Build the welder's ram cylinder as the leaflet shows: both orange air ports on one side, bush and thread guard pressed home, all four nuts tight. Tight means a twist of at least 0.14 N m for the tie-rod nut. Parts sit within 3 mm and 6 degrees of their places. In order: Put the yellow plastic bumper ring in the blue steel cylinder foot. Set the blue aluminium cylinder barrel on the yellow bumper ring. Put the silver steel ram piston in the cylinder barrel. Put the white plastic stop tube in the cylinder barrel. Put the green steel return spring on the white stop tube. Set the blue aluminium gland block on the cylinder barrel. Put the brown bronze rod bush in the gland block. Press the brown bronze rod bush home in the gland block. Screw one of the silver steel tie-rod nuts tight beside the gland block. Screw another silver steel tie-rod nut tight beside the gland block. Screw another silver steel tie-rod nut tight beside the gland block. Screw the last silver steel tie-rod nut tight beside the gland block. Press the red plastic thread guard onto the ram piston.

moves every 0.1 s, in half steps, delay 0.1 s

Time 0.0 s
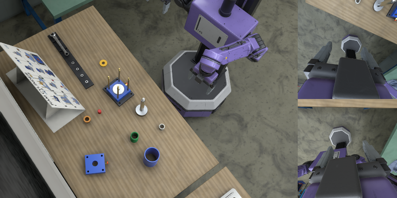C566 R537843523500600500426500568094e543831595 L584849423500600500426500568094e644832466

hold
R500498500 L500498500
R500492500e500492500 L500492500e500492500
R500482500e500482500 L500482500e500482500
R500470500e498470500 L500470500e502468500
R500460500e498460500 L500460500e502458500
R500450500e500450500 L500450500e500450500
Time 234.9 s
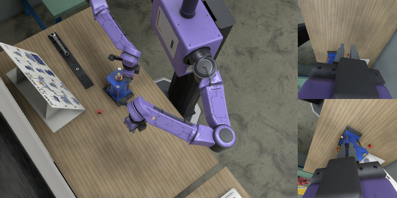C566 R506884445500600499465499406012e465815516 L515862374500600500417500445022e594821351

R500500500500644500500e509448490
R500500500500644500500
R500500500500644498500e513448491
R500500500500642498500e512448493
R500500500500642498500e515452491
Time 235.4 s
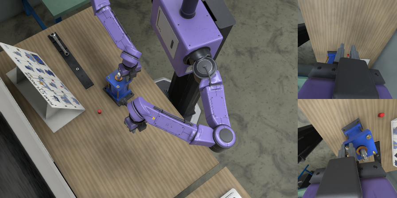C566 R507884445500600500402500480012e467804514 L515862373500600500417500445022e594821351

R500500500500642500500
R500500500500644500500e521446487
R500500500500636500500
R500500500500598500500
R500500500500554500500
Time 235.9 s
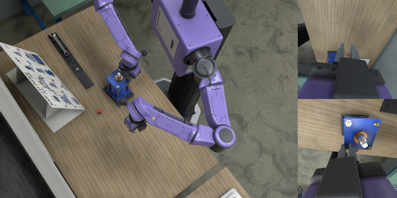C566 R507884445500600500429500571012e471793512 L515862373500600500417500445022e594821351

hold
hold
hold
hold
R500500500500516500500e500500500
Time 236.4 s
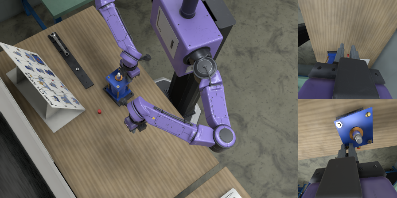C566 R507884445500600500441500581012e472792511 L515862373500600500417500445022e594821351

R500500500500532500500
R500500500500544500500
R500500500500546500500
R500500500500534500500
hold
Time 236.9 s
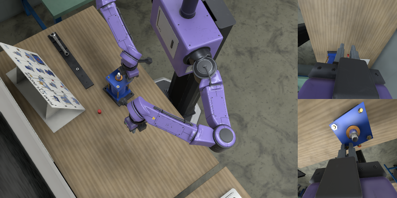C566 R507884445500600500462500593012e473789511 L515862373500600500417500445022e594821351

hold
hold
hold
R500500500500502500510
hold
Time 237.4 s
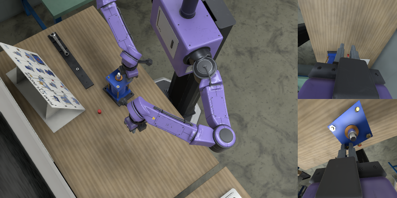C566 R507884445500600500465500594022e473789510 L515862373500600500417500445022e594821351

hold
hold
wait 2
R500474500e497494512
R496448502e499482524
R484422507500494500500e498472542
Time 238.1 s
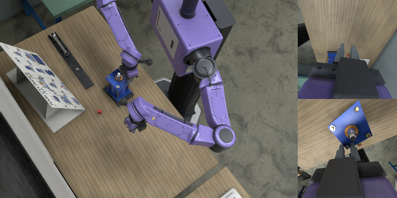C566 R506881444500600500466500594022e473788512 L515862373500600500417500445022e594821351

R469414516500482500503e495472556
R447424525500450500500e480496571
R424446534500416500500e465526582
R397470544500386500500e455558596
R377488553502370500504e456572600
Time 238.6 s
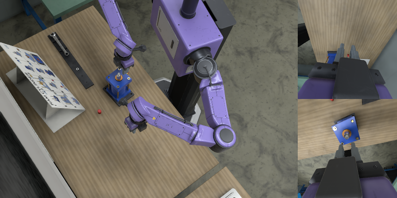C566 R496867450500600499433501574025e469788526 L515862373500600500417500445022e595821351

R366498561502362500500e462582602
R362502562502360502500e473584597
R368506561502360502500e481582587
R375512557502360502505e490574574
R385522552502358502500e495572558
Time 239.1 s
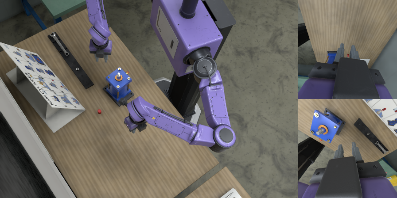C566 R469867462501600499401500486034e464805546 L515861374500600500417500445022e595821351

R395532548500360502500e499570550
R408542541500366502500e500570536
R420550538500378502500e502564530
R430562532500410502500e503556518
R436576528500446502500e505554518
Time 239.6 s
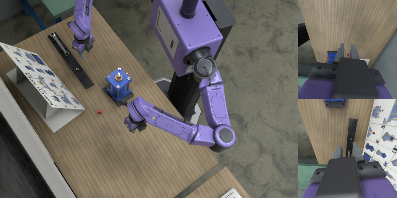C566 R451875471501600500449500414034e464818554 L515862374500600500417500445022e595821351

R445588525e505554512
R453598521
R465608516
R473612513
R484616507500500502500e506552492
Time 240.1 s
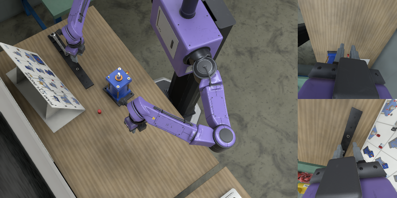C566 R441895475501600500459500409034e465828555 L515862374500600500417500445022e594821351

R490614503e509554490
R498602502e509550488
R500582500
R502552500
hold
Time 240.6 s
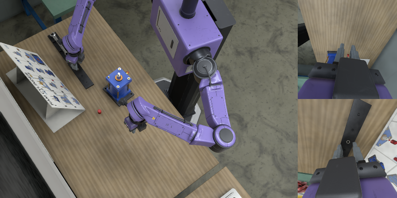C566 R440914476500600500459500409034e466837552 L515862373500600500417500445022e595821351

R502510500
hold
hold
hold
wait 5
R498514498
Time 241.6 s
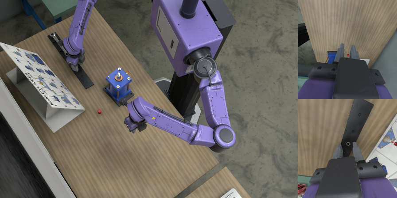C566 R440915476500600500459500409034e466838552 L515862373500600500417500445022e595821351

R498526496
R498536496
R498536498
R500526500
hold
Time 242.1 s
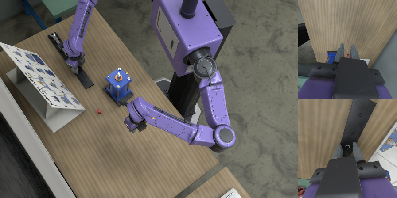C566 R440921475500600500459500409034e467840550 L515862373500600500417500445022e595821351

hold
hold
R500500500500500500466
hold
hold
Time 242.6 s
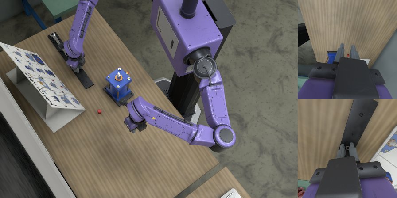C566 R440922475500600500459500409012e467840550 L515862373500600500417500445022e595821351

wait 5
R500476500e500496506
R502450498500498500500
R508422494500496500500
R517406489500486500500
R529410484502456500500e492466504
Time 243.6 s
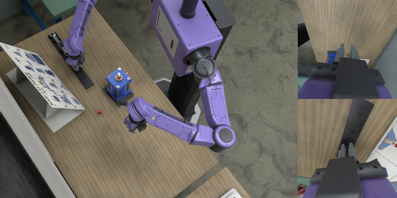C566 R440914475500600500460499408012e466836552 L515862373500600500417500445022e594821351

R539418476502420500500e494478498
R552430467502390498500e495488488
R560434459500374498500e493488478
R569438454500368500500e493492474
R571438452500364500500e494494470
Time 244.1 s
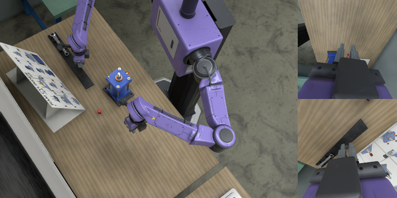C566 R449898468500600500522500402012e464832550 L515862373500600500417500445022e594821351

R573438452500364500500e494494464
R571438454500364500500e494494460
R573438454500364500500e495492454
R573438452500364500500e495492448
R573438452502364500500e497496442
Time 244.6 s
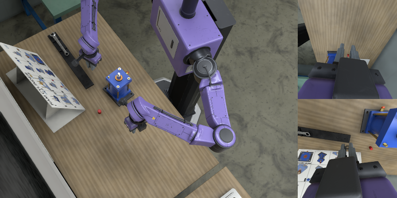C566 R464885459500600500592500462012e463831542 L515862373500600500417500445022e594821351

R571438452502366500500e500498438
R569444456500368500500e501498442
R564452460500376500500e503500446
R552470467500394500500e507512452
R537488476500416500500
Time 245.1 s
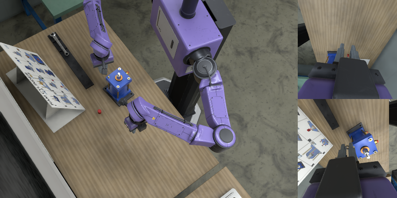C566 R478873449499600500586501551012e463831530 L515862373500600500417500445022e594821351

R525514483500448500500
R517530489
R510528495
hold
R502506500
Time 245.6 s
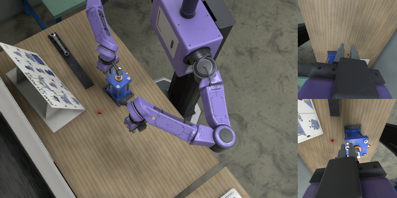C566 R482876446500600500567500575012e464835527 L515862373500600500416500445022e594821351

hold
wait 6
R500502500
R500508500
R500512498
R500514498
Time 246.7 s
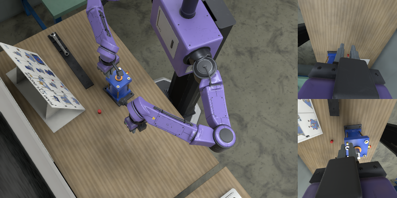C566 R482877446500600500567501574012e465836527 L515862373500600500417500445022e595821351

R500514500
R500514500
R500512500
R500512500
R500512500
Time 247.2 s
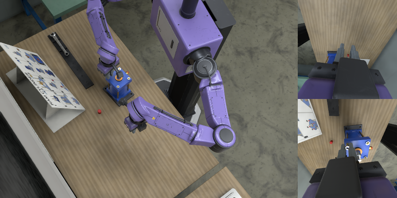C566 R482880445500600500567500574012e465838527 L515862373500600500417500445022e595821351

R500512500
R500512502
R500514502
R500512500
R500508500
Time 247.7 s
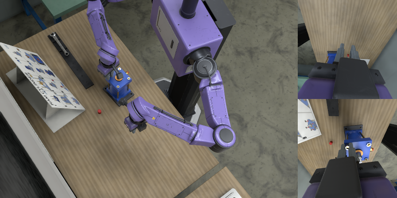C566 R482883446500600500567501574012e465839527 L515862373500600500417500445022e595821351

hold
hold
R500504500
R500502500500504498500e502506498
R500502500500526498500
R500502500500554498500
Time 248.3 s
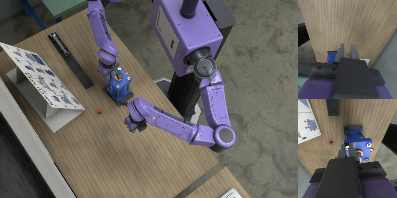C566 R482883446500600500569500572012e466839527 L515862373500600500417500445022e595821351

R500502500500588500500e494478500
R500502500500614500500
R500502500500630500500e492466500
R500502500500636500500
R500502500500638500500e492462502
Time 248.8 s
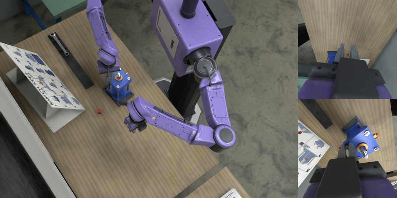C566 R483883446500600500600500505012e464833527 L515862374500600500417500445022e594821351

R500502500500638500500
R500502500500638498500e494462500
R500502500500638498500e496462496
R500502500500638500500
R500502500500640500500e498460494
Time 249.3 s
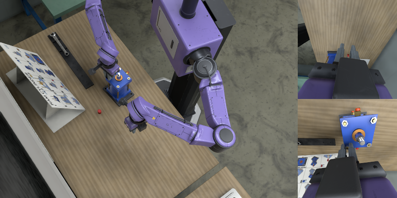C566 R483883446500600500560500420012e463825527 L515861373500600500417500445022e594821351

R500502500500640500500
R500502500500638500500e500464494
R500502500500638498500
R500502500500638498500e502462492
R500502500500638498500
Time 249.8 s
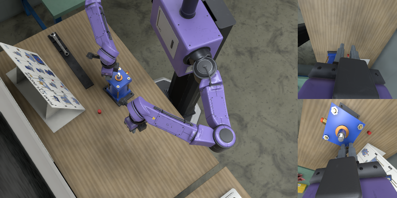C566 R483883445500600500467500406012e463816526 L515862373500600500417500445022e594821351

R500502500500638500500e504458492
R500502500500638500500e504462494
R500502500500638500500
R500502500500640498500e509458488
R500502500500640498500
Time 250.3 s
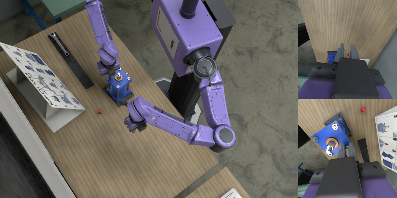C566 R483883445500600500403500475012e464807525 L515862374500600500417500445022e594821351

R500502502500638500500e511458491
R500502502500638500500
R500502502500638500500e515456487
R500502500500638500500
R500502500500638498500e519454483
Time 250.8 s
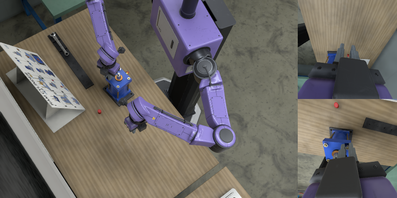C566 R482883445500600500425500567012e466797522 L515862373500600500417500445022e594821351

R500502500500638498500e521454483
R500502500500638500500
R500502500500640500500e527452480
R500502500500640500500
R500502500500632500500e529456478
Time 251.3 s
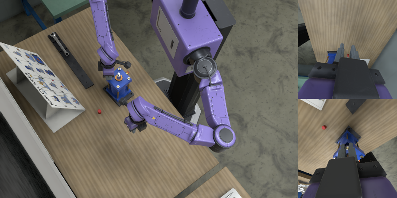C566 R482883445500600500514500599012e472787518 L515862374500600500417500445022e594821351

R500502500500594500500
R500502500500552500500
L500500500
hold
hold
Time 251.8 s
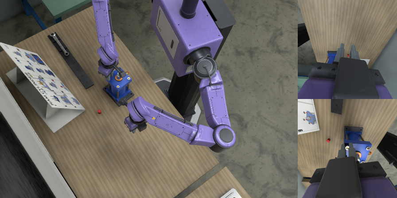C566 R482883446500600500554500584012e475783516 L515862373500600500417500445022e595821351

hold
R500502500500496500510
R500502500500488500500
R500502500500448500500
R500500500500406500500e475536519
R500500500500372500500
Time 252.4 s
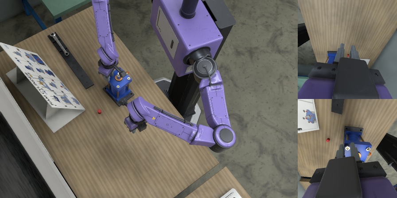C566 R482883445500600500541500591022e473785517 L515862373500600500417500445022e595821351

R500500500500358500500e464558526
R498500500500354500500
R500500500500354500500e471558522
R500500500500354500500
R500500500500354500500e479556517
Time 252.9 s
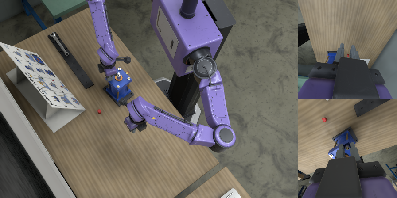C566 R482883445500600500446500584022e467796522 L515861373500600500417500445022e595821351

R500500500500354500500
R500500500500354500500e483554517
R500500500500354502500
R500500500500352502500e487554513
R500500500500352500500
